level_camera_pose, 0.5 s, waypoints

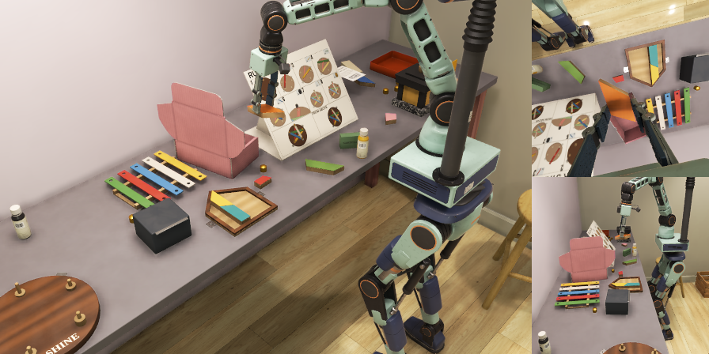R -25 813 1495, -12 99 11, -69 0 -73, 46. Base. Camera 1124, -1 59 81, 100 2 0
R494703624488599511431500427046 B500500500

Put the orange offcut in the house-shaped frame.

R478717606487599511431499427036 B500501500
